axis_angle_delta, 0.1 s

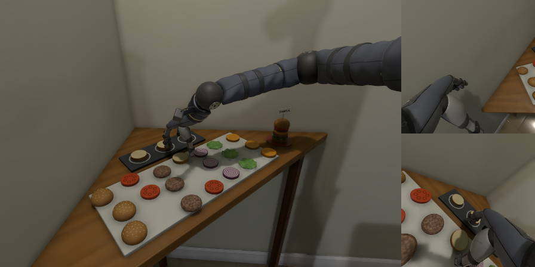R 612 -273 54, 0 0 -100, 97 -24 0, 85, tips 15 -3 124, 24 97 125, 6 96 126, -9 40 66, -21 39 59. L 586 228 325, 0 0 -100, -100 0 0, 96, tips 15 12 123, 21 -106 124, 4 -106 125, -13 -107 122, -28 -104 102. Camera 292 272 443, 36 -80 -47, -91 -40 -1

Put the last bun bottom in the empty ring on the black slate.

right position: -0.1 0.0 -1.0; rotation: 0.00 0.02 -1.00 0.5; gripper: 7.3; thumb: 0.0 0.9 0.0; index: 0.0 -0.9 0.0; middle: 0.0 -0.8 0.0; ring: 0.0 0.0 0.0; little: 0.0 0.0 0.0
left position: 0.0 0.0 0.0; rotation: 0.08 -0.11 0.99 0.1
